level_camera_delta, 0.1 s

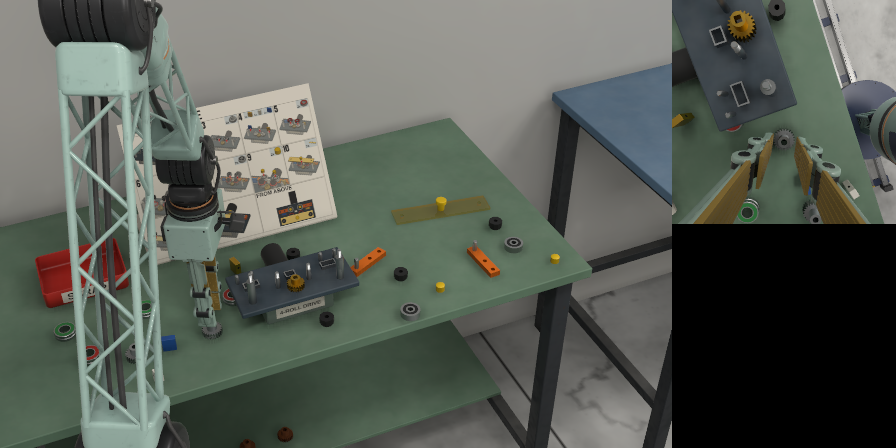R -286 1232 1341, 0 100 0, -11 0 -99, 36. Base. Camera 1298, -2 61 79, 100 4 0

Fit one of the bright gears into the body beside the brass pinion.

R500508500500500500494 B500500500
